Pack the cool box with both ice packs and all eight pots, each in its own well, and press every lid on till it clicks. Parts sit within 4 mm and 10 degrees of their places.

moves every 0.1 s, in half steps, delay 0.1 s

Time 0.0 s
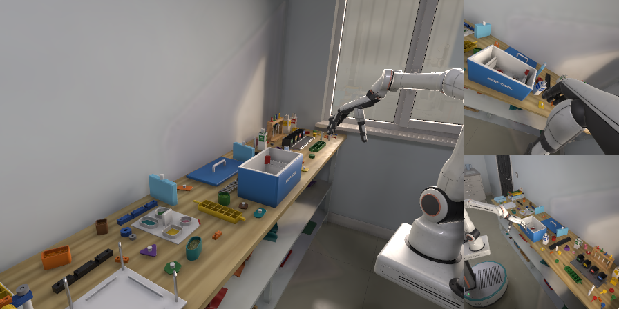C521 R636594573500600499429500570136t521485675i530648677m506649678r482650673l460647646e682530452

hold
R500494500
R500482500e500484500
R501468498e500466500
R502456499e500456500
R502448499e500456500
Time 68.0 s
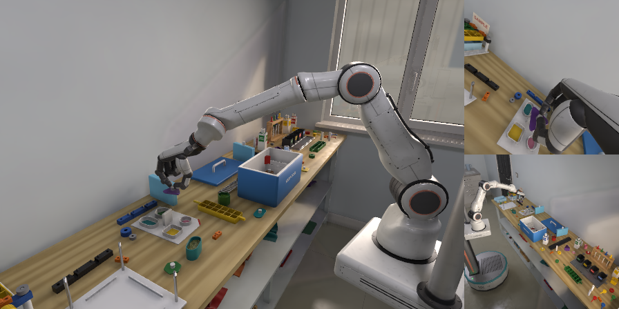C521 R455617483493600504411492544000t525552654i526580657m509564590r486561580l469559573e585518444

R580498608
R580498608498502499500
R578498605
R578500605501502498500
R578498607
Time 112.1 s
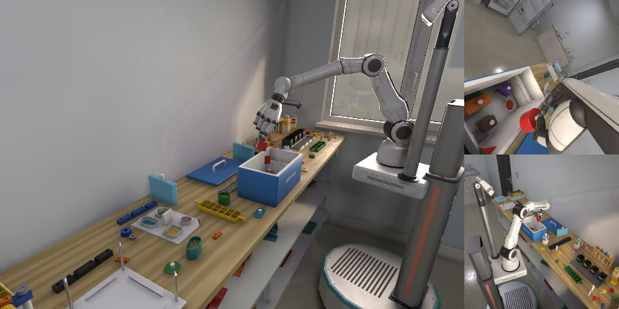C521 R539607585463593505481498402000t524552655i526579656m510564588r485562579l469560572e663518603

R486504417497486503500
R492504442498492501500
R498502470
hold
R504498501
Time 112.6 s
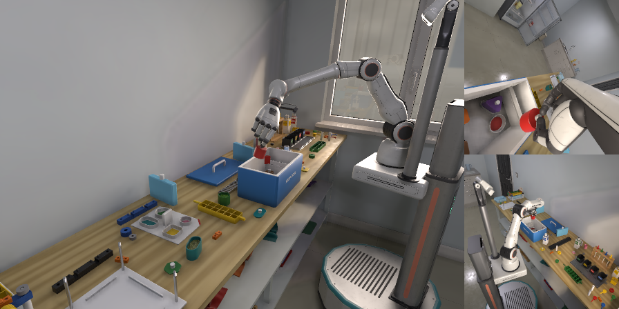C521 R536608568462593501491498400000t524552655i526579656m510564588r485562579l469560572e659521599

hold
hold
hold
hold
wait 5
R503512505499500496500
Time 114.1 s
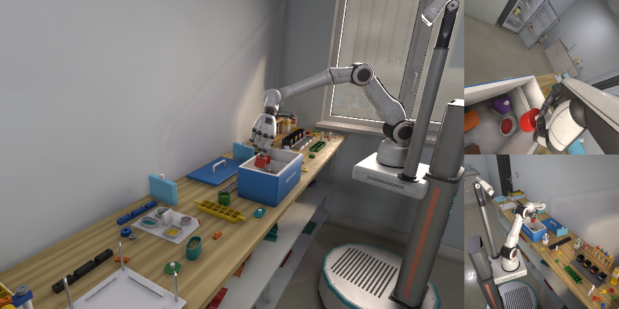C521 R536625569473596499491496401000t524552655i526579656m510564588r485562579l469560572e650529600

R504590501
R504578501
R502556499
R502534499
R504512499
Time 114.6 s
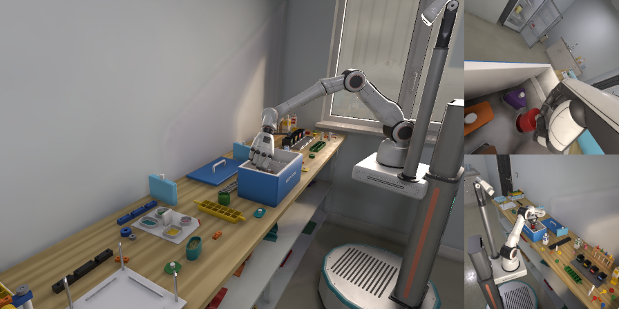C521 R536644569473596498491496401000t524552655i526579656m510564588r485562579l469560572e644535601

R504502501
hold
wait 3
R502500499
R502502499501502498500
R502506499
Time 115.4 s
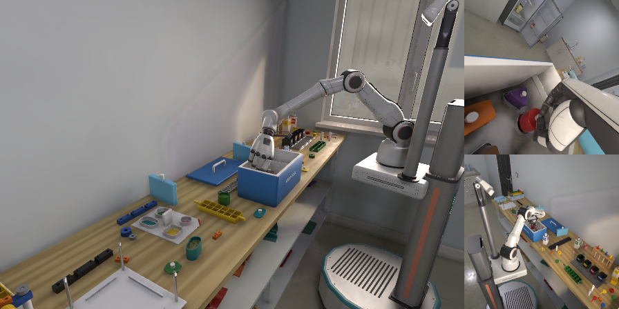C521 R536646569473596499490496401000t524552655i526579656m510564588r485562579l469560572e644535601

R504506499
R504508499
R502508501
R502510501
R504510501
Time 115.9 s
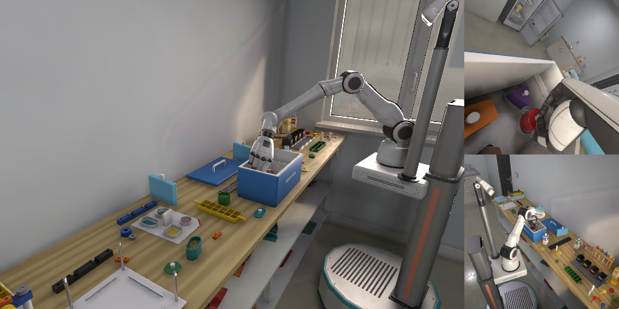C521 R536648569474596499490496401000t524552655i526579656m510564588r485562579l469560572e643536601

R504510499
R502508499
R502498501
R504496501
hold
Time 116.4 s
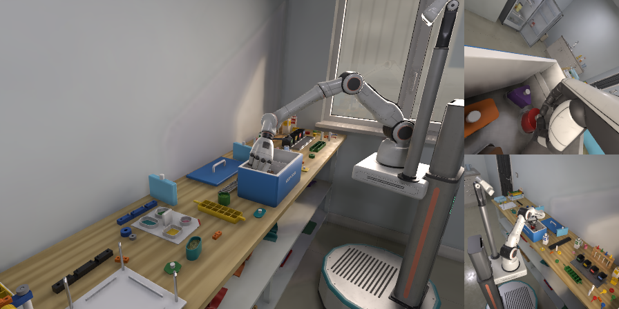C521 R536650569474596499490496401000t524552655i526579656m510564588r485562579l469560572e642537601

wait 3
Ri502493496
Rt501504498i501497498
Rt500499500i500500501l500500501
Ri500501500l500500501
Rt500498500i500502500l501500500
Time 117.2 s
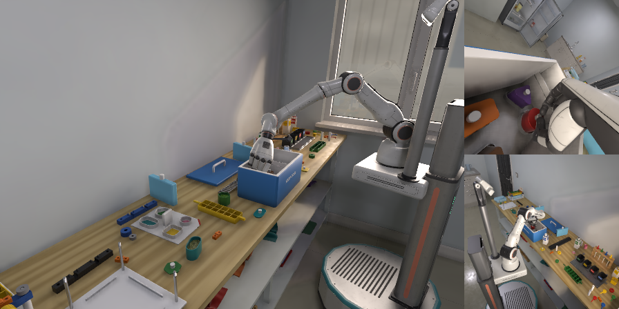C521 R536649569474596499490496401000t524551655i526579657m510564588r485562579l468560572e642537601

Rt500497500i499503500l501500500
Rt500496500i499504500
Rt500494500i499507500m500498507r500500504l500500503
Rt500496500i499506500m500497510r501497508l501497506
Rm500497511r501494507l501496508
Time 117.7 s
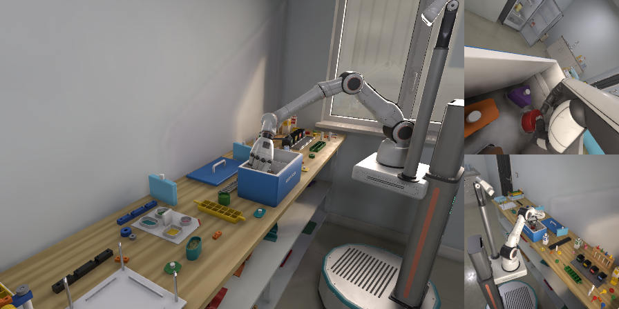C521 R536650569474596499490496401008t524545655i525586656m510562593r485561582l468560574e642537601

Rm499500509r500497507l501498505
Rm499501506r500501505
Rr500501505l501500502
Rm500501502l501500502
Rl500500502
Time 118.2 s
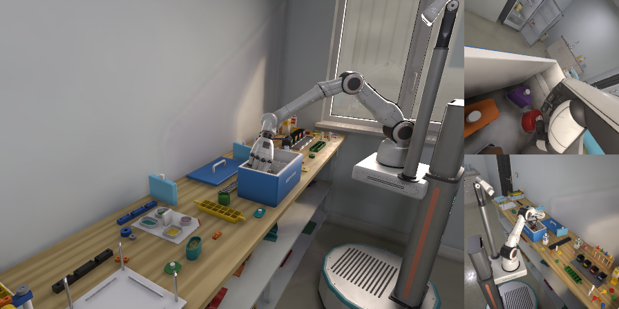C521 R536650569474596499490496401010t524544655i525589657m509561604r486558592l469556581e642537601

R504480499r500499501l500500502
R504452499
R502420507l501499501
R500396521m500500501l501499501
R498396545502510501500
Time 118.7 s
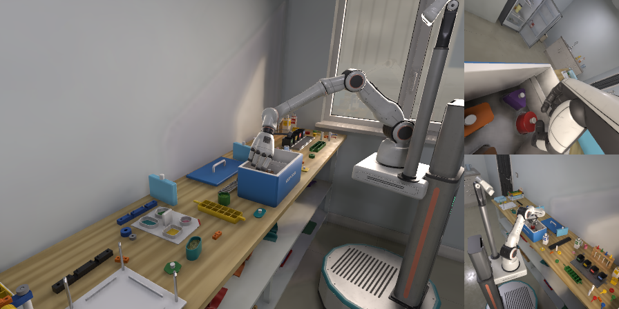C521 R536638570473596499490496401010t524544655i525589657m509562605r486557594l470556584e647531601

R492418573501528502500
R490450588499544502500
R489474592501554504500i500501500
R488490586503560505500t500498500i500502500
R489496584505564505500
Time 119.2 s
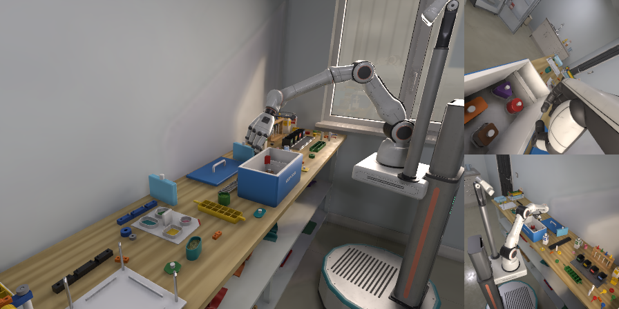C521 R533622591473596509456496410010t524544655i525590657m509561605r486557594l470555584e658522606

R491498576505562505500
R491498568505556504500
R492496558505550504500
R493498548505544504500
R495496538505536504500
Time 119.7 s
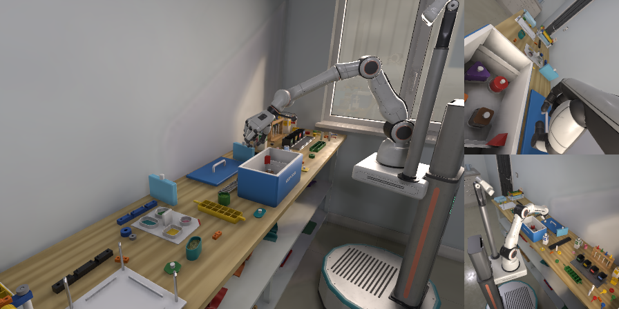C521 R531622611480595524417497444013t524542655i525591657m509562606r486557594l470555584e663519605

R495496534506532502500
R495498534506532502500
R495498534506532502500
R495498534506530502500
R494496536506530502500
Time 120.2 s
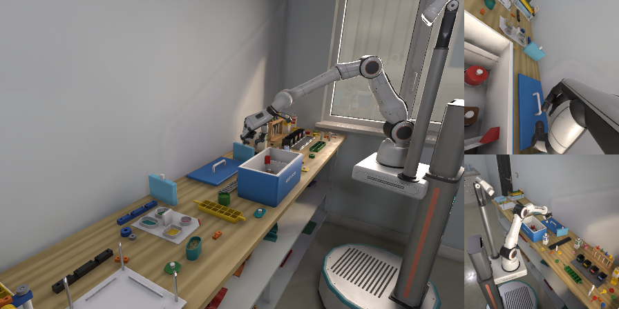C521 R529622621488594532404497472013t524542655i525591657m509562606r486557594l470555584e662519604

R494498536504532501500
R492498543504538501500
R491498556506546500500
R488496565508554500500
R486498573508560500500
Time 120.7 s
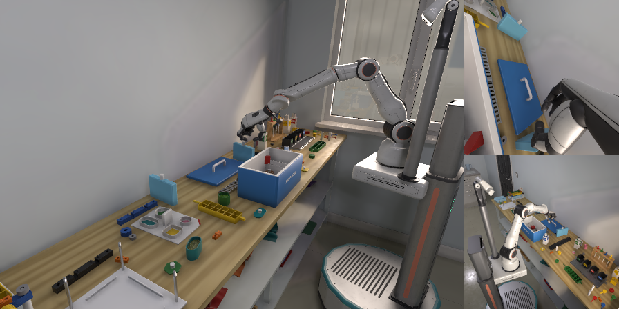C521 R528622633501593536400498508013t524542655i525591657m509562606r486557594l470555584e656523604

R483498582508564500500
R481498590507564498500
R483500591507560496500
R487504582507548496500
R490508574507540498500
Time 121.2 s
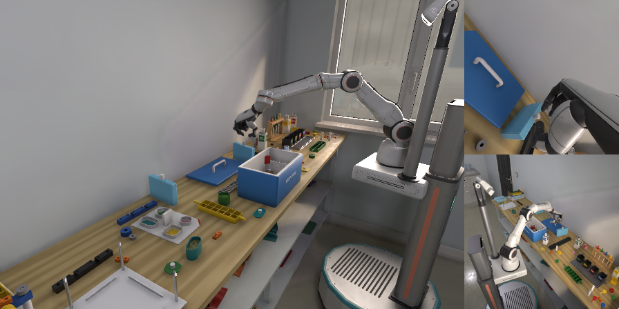C521 R524622656523592532420499560013t524542655i525591657m509562606r486557594l470555584e639543608

R494514559504528499500
R496524545502516499500
R499520527
R501510511502502499500
hold
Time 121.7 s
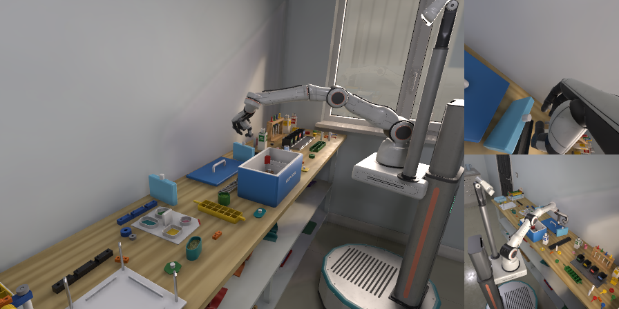C521 R522627668530591529432499574013t524542655i525591657m509562606r486557594l470555584e631556611

hold
R504512501
R506526502
R508538502
R508538502
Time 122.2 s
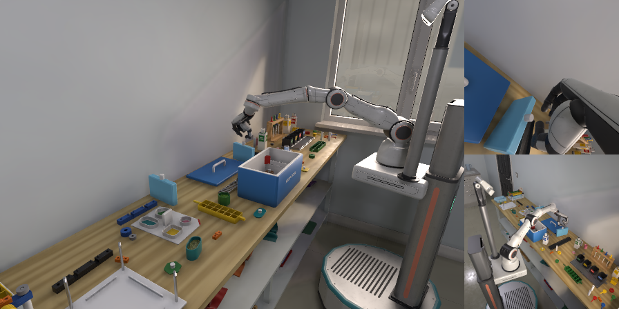C521 R523631668530591530433498574013t524542655i525591657m509562606r486557594l470555584e631557612

R506534502
R504528501
R502520501
R502512501
hold
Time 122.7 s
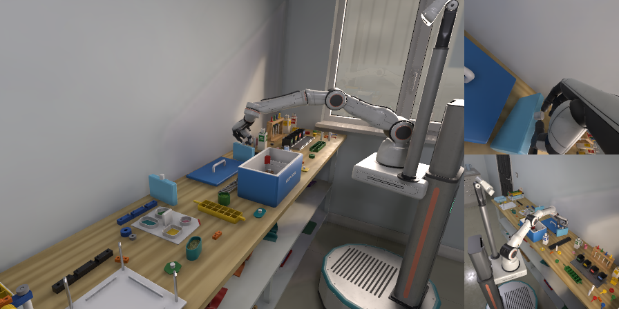C521 R523639669530591530433498574013t524542655i525591657m509562606r486557594l470555584e630559612

R504498499
Rt500504500i500497500
Rt500506500i500495500
Ri500495500
Ri501495500
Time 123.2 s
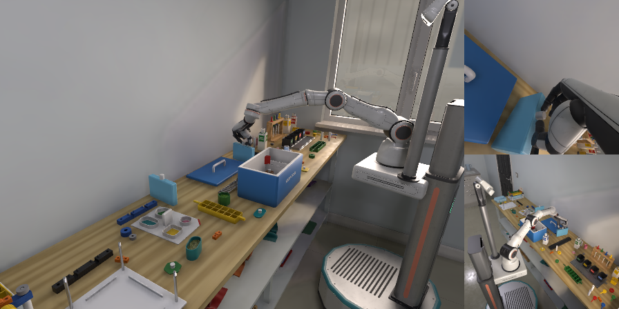C521 R523640669530591530433498574007t524547655i525588657m509561605r486557594l470555584e630558612

Rt500498500i501494500
Rt500500498i500497498
Rt501508496i501491495m500500496r500501497l500501497
Rt502516493i503486492m500499495r500500496l501500496
Rt502517493i503485492r500500496l501501496
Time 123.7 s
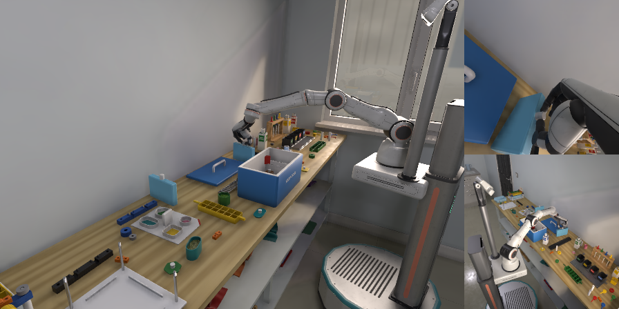C521 R523640669530591530433498574003t524548654i525583656m509562603r486557592l470556583e630558612

R502492501t502518493i503484492m500500495r500500496l501501496
R502486501m500500495r500500496
R502476501m500500496r500500496l500501497
R504470499i503483491m500500496r499501496l500501497
R504478499m500500496r499501496l500501497
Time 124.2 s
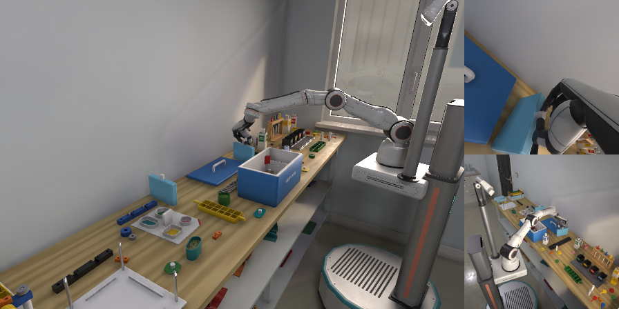C521 R523637669530591530432498574001t525549654i525584656m509561596r486557586l470557577e631557612

R502488499m500500496r500501496l500501497
Rm500501497r500501497l500501497
hold
R504490499m500502498r499502498
R504468499
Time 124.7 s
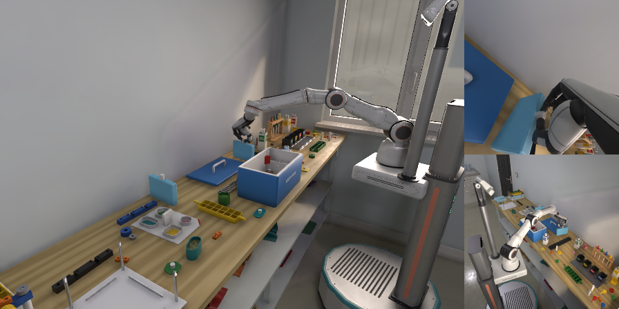C521 R523636669530591530433498574002t525549654i525584656m509562591r486558581l469559573e631557612

R504438499501498502500
R509402498501496502500m500501499r500502499
R514380494500494500500
R522372488501492498500
R529376477501492498500
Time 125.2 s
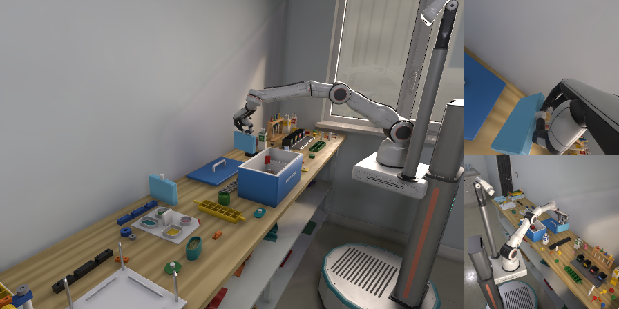C521 R524618668529590532430497572003t525549654i525583656m509564589r486561579l469559572e635549611

R546402455500492500500
R561430432501492498500
R574456415501490498500
R579470406501490498500
R585484399499490498500
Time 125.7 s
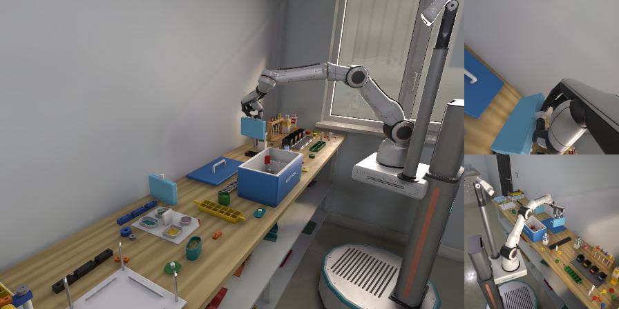C521 R538595652526590536424496564003t525549654i525583656m509564589r486561579l469559572e656523602

R583492397499490498500
R583498397499490496500
R584498395499492496500
R580498400499494498500
R573498410499494498500
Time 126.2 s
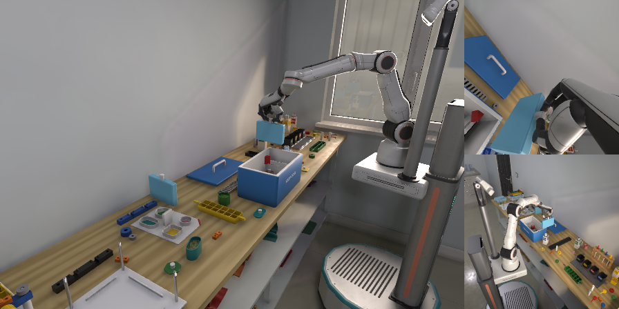C521 R560594624523589539418496556003t525549654i525583657m509564589r486561579l469559572e678510594

R560500426
R544498446
R525500470
hold
hold
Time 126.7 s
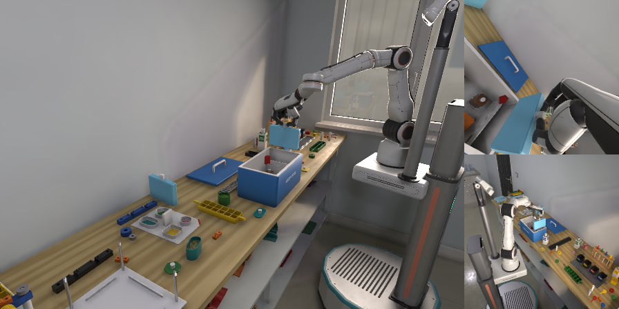C521 R572594609522589540416496554003t525549654i525583657m509564589r486561579l469559572e686508592

R499496502
hold
R498502491
R495510480500498500500
R494520477
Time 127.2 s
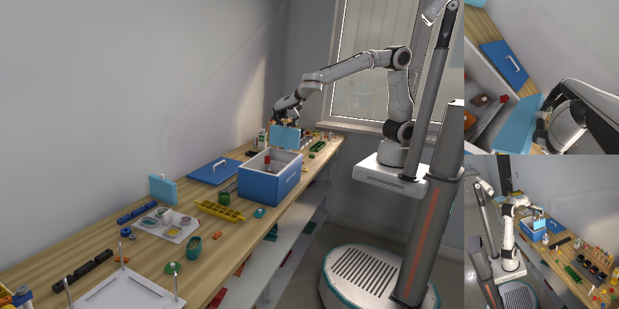C521 R571595608523589539416498555003t525549654i525583657m509564589r486561579l469559572e684508592

R496528484501498502500
R498528493
R501524498
R502514501
hold
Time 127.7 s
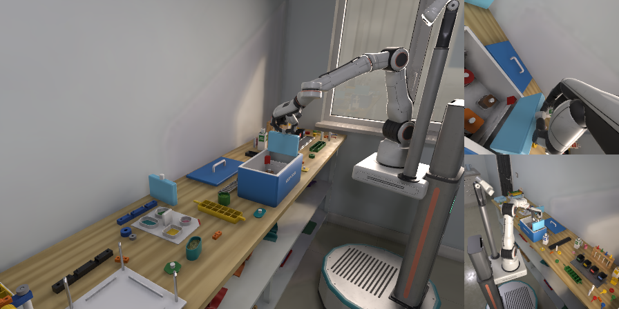C521 R570603605522589540416497554003t525549654i525583657m509564589r486561579l469559572e681510590

hold
R511508513
R518524526
R516538523
R509542511
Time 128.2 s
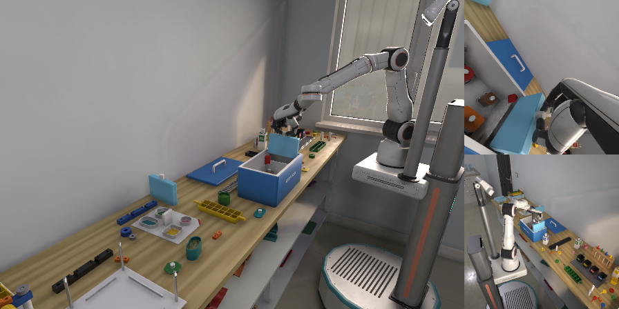C521 R572607608522589540416497554003t525549654i525583657m509564589r486561579l469559572e682509591

R503540503500498500500
R502532501
R502522501
R504518501
R504508501
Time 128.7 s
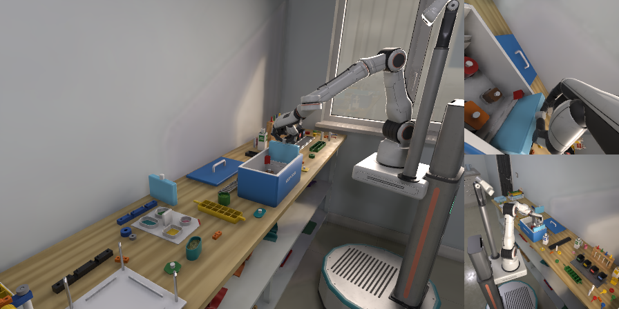C521 R572617609522589540415497553003t525549654i525583657m509564589r486561579l469559572e679510591

R502500501
hold
hold
R502516501
R500538500
R501554498
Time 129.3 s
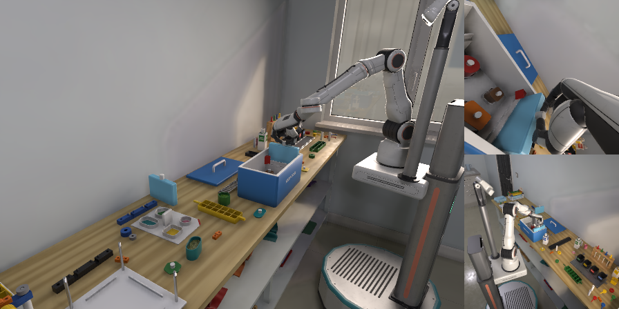C521 R572621609522589540415497553003t525549654i525583657m509564589r486561579l469559572e676511590

R499554498
R501544498499498502500
R502534499
R502524499
R502520501
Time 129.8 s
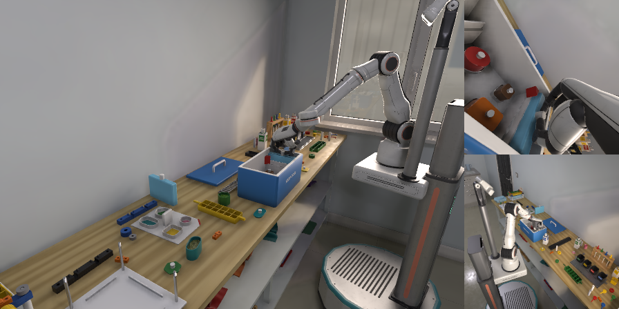C521 R572634609521589540415497552003t525549654i525583657m509564589r486561579l469559572e670514589

R502514501
R502510499
hold
hold
R502496501500500500500
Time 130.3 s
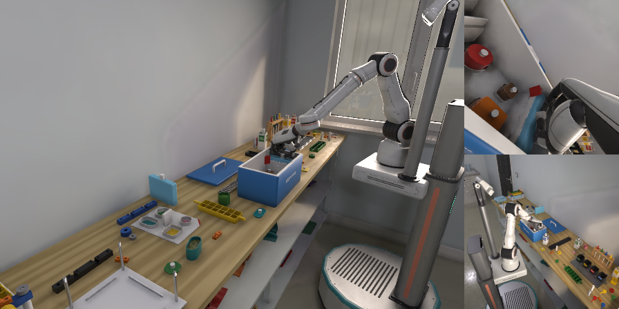C521 R572636609521589540415496553003t524550654i525584656m509564589r486561579l469559572e670515589

hold
hold
hold
R502496501
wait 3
Rt502515493
R502502501t501507497i502492496
R502506499t500499500i500499500
R502508499i500501500
Rt501499500i500501500r501500500l499500500
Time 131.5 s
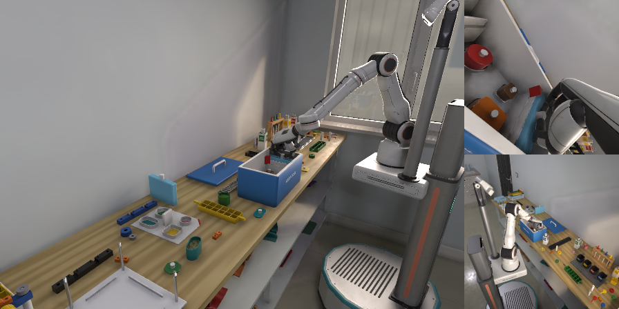C521 R572636609521589540415496553004t524548654i525584657m509564589r486561579l469559572e670515589

Rt501499500i500502500
Rt501497500i500503500
Ri499503500r499500500l501500500
Rt500497500i499503500
hold
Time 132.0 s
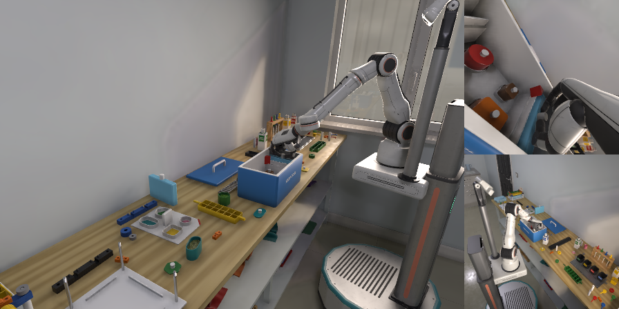C521 R571637609520589540415496552010t524545653i525588656m509564589r486561579l468559572e669515588

Rt501498501
Rt501498501i500501501
R506500502
R503484503
R498462506t501499501
R477440516498500501500t500501501m500499505r500498503l501499502
R451430534491500504500m500499508r500499505l501497507
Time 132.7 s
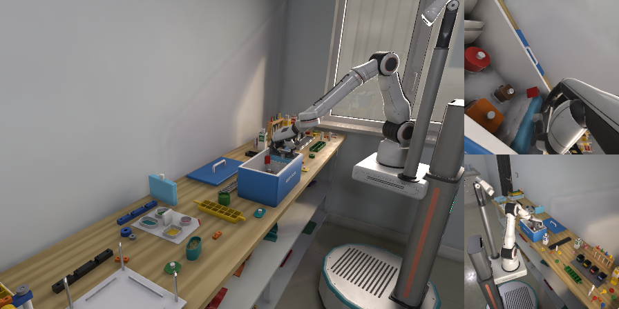C521 R570630610520589540415496552012t525543655i525589657m509564590r486560580l469559573e672514590

R428442550483502510500m500499508r500496507l501498505
R414466561472502517500m500500509r500498508l502497505
R409486564467500522500m500499508r500499507l501499506
R409492566464500525500t500499500m500498505
R409494564464502525500t500498500i500502500m500500503r500500503l500501504
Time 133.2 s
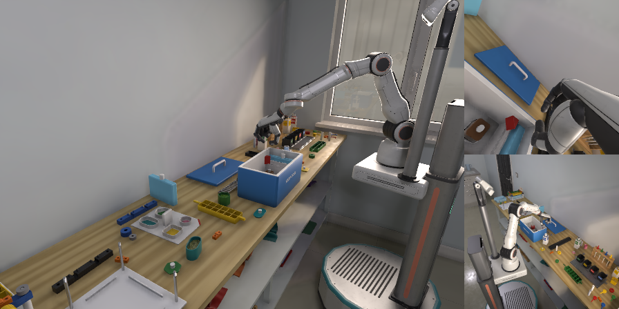C521 R546622624508598516416498554010t525544655i525590657m509561604r486557592l470555583e667516599

R412494562466502524500r500500502
R422496555473500522500
R439496545481500517500
R463496527490502512500m500500501
R487498511
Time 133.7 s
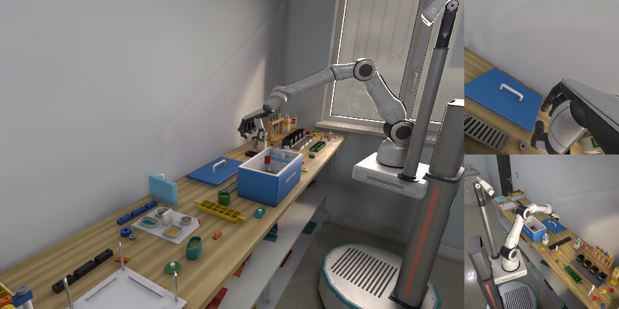C521 R527622636494600494417498555013t525542655i525592657m509562605r486557593l470556585e658522608

R500500500499500504500
hold
hold
hold
B500502500
B498508500
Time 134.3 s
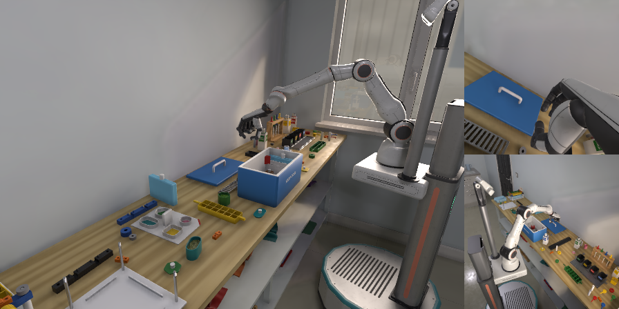C521 R526622636492599494417497556013t525542655i525592657m509562606r486557593l470556585e657523608

B496516500
B494525500
B493533500
B491540500
B489546500
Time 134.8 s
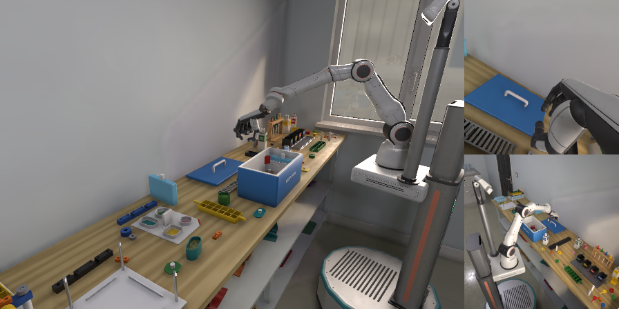C521 R519622625492599493417497556013t525542655i525592657m509562606r486557593l470556585e649523596

B488552500
B487558500
B486561500
B485565500
B485567500
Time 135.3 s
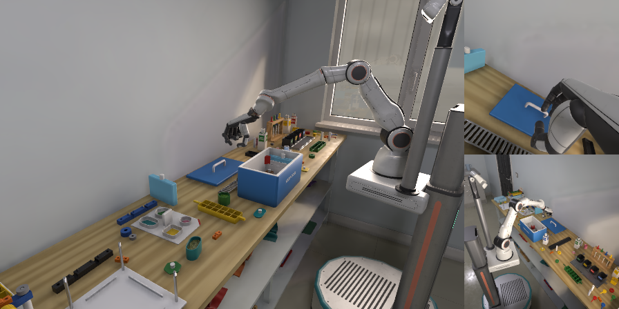C521 R503622599492599494417497556013t525542655i525592657m509562606r486557593l470556585e632523568

B484568500
B484569500
B484568500
B485568500
B486564500
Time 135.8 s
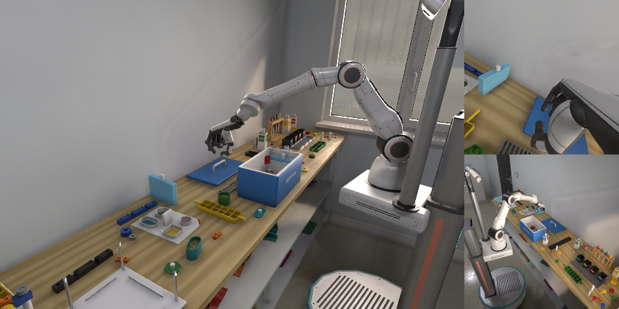C521 R485622570492599494417497556013t525542655i525592657m509562606r486557593l470556585e616523542

B486561500
B487556500
B488551500
B489546500
B491538500
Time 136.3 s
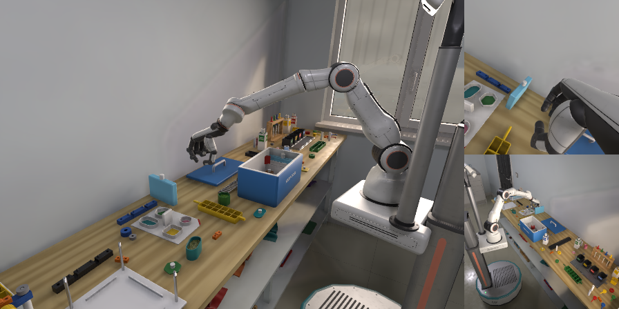C521 R466622540492600494417497556013t525542655i525592657m509562606r486557593l470556585e596523510

B493531500
B495523500
B497515500
B498507500
hold
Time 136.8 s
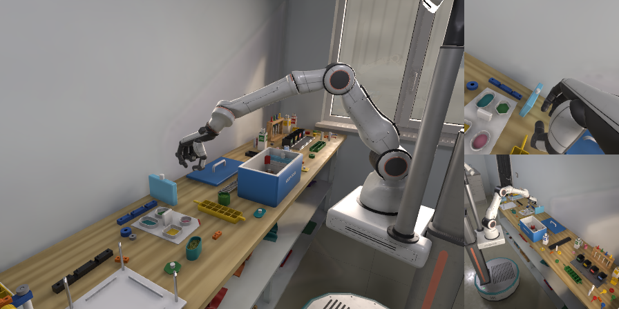C521 R459622528492600494417497556013t525542655i525592657m509562606r486557593l470556585e590523501

hold
hold
hold
R485498510
R466496526498500501500
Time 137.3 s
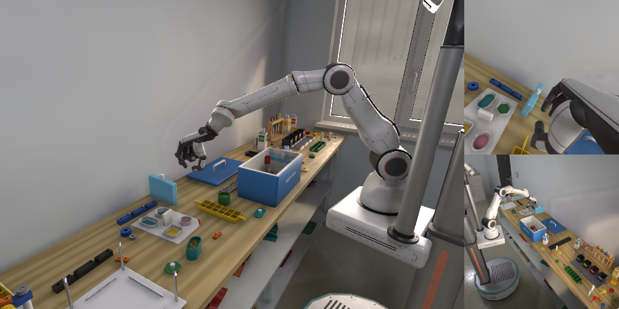C521 R458622528492599494417497556013t525542655i525592657m509562606r486557593l470556585e589524501

R447498539488500507500
R435498548479500515500
R430500557472500519500
R430502557469502522500
R432508556471502523500
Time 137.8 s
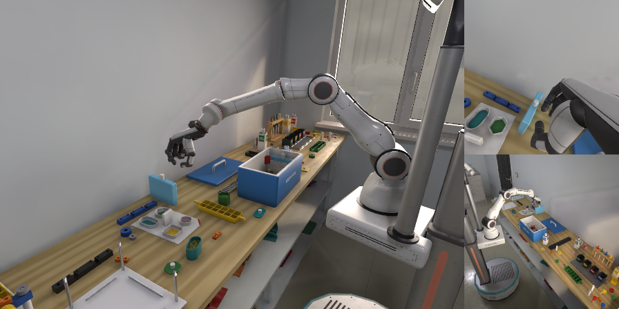C521 R441622539483596477417499556013t525542655i525592657m509562606r486557593l470556585e577538512

R439514547476502520500
R457522534484502512500
R476524518
R490514507
hold
